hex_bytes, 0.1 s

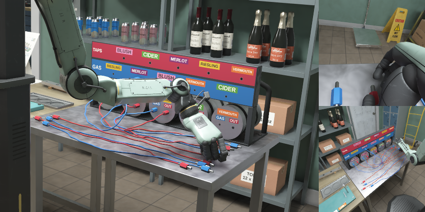R 224 551 1448, 31 94 15, 44 0 -90, 21, tips 22 28 129, 23 84 130, 8 52 90, -14 48 80. Base. Camera 558, 2 25 97, 100 -7 0

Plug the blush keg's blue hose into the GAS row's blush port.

83E7D57BC7F180A87DDE58008008008027F1800800800800800800800800800800
